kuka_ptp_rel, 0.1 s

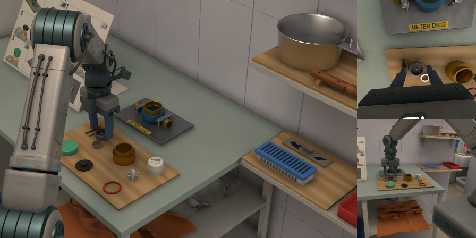R joints -22 42 3 89 -3 49 40, 583 226 835, 0 -1 -100, -26 -97 1, 54. Torso joints 456. Base. Camera -466 -603 1786, 72 40 -57, 50 -87 2

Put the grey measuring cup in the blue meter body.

PTP_REL {A1 0.02, A2 0.06, A3 -0.01, A4 0.04, A5 0.00, A6 -0.10, A7 -0.02}
